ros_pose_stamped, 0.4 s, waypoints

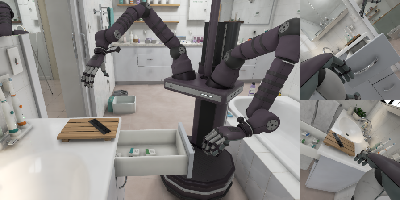R 658 -277 254, 0 0 -100, 89 45 0, 114, tips 15 -48 120, 21 134 123, 4 134 123, -13 134 119, -31 134 100. L 548 326 60, 38 -32 -86, -66 55 -50, 36, tips 15 -16 140, 21 -67 141, 4 -67 141, -13 -68 136, -28 -70 121. Camera 1197 576 564, -68 -62 -39, -67 74 0
right_pose: {position: {x: 0.6577, y: -0.2775, z: 0.2540}, orientation: {x: -0.523, y: -0.852, z: 0.002, w: 0.000}}
right_gripper: {position: 0.1142}
right_thumb: {thumb_x: 0.0152, thumb_y: -0.0480, thumb_z: 0.1202}
right_index: {index_x: 0.0213, index_y: 0.1337, index_z: 0.1232}
right_middle: {middle_x: 0.0039, middle_y: 0.1340, middle_z: 0.1234}
right_ring: {ring_x: -0.0128, ring_y: 0.1343, ring_z: 0.1186}
right_little: {little_x: -0.0312, little_y: 0.1337, little_z: 0.1000}
left_pose: {position: {x: 0.5480, y: 0.3256, z: 0.0598}, orientation: {x: -0.409, y: 0.875, z: -0.236, w: 0.109}}
left_gripper: {position: 0.0358}
left_thumb: {thumb_x: 0.0152, thumb_y: -0.0165, thumb_z: 0.1398}
left_index: {index_x: 0.0207, index_y: -0.0672, index_z: 0.1407}
left_middle: {middle_x: 0.0042, middle_y: -0.0675, middle_z: 0.1408}
left_ring: {ring_x: -0.0126, ring_y: -0.0678, ring_z: 0.1362}
left_little: {little_x: -0.0276, little_y: -0.0704, little_z: 0.1209}

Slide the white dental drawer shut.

right_pose: {position: {x: 0.6573, y: -0.2777, z: 0.2541}, orientation: {x: -0.523, y: -0.852, z: 0.002, w: 0.001}}
right_thumb: {thumb_x: 0.0150, thumb_y: -0.0488, thumb_z: 0.1204}
right_middle: {middle_x: 0.0039, middle_y: 0.1347, middle_z: 0.1226}
right_ring: {ring_x: -0.0127, ring_y: 0.1338, ring_z: 0.1182}
right_little: {little_x: -0.0313, little_y: 0.1339, little_z: 0.1002}
left_pose: {position: {x: 0.5480, y: 0.3259, z: 0.0433}, orientation: {x: -0.408, y: 0.876, z: -0.235, w: 0.109}}
left_gripper: {position: 0.0356}
left_index: {index_x: 0.0207, index_y: -0.0667, index_z: 0.1405}
left_middle: {middle_x: 0.0042, middle_y: -0.0675, middle_z: 0.1409}
left_little: {little_x: -0.0276, little_y: -0.0706, little_z: 0.1209}
